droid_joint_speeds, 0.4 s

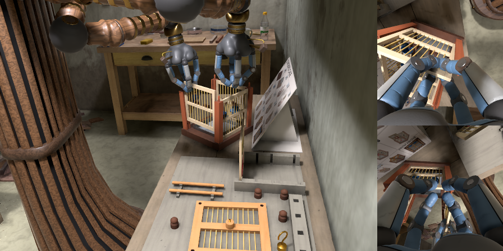R joints 23 82 -97 97 84 -83 -112, 643 14 285, -5 3 -100, -99 -10 5, 21, tips 0 -21 177, 19 0 176, 0 19 176, -21 0 176. L joints -86 70 112 139 -48 -90 -37, 465 125 231, 19 -10 -98, -93 -33 -15, 0, tips 0 7 178, 7 1 177, 3 -8 177, -6 -8 173. Torso joints 490. Camera 584 -1123 673, -9 89 -44, 100 7 -7

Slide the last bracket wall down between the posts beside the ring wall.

[0.13, -0.02, -0.07, 0.04, -0.07, 0.03, 0.61, 0.85, 0.000, 0.000, 0.000, 0.000, 0.000, 0.000, 0.000, 0.000, 0.000, 0.000, 0.000, 0.000, 0.00, 0.00, 0.00, 0.00, 0.00, 0.00, 0.00, 1.00, 0.000, -0.003, -0.001, 0.000, 0.000, 0.000, 0.000, 0.000, 0.000, 0.000, 0.000, 0.000, 0.000]
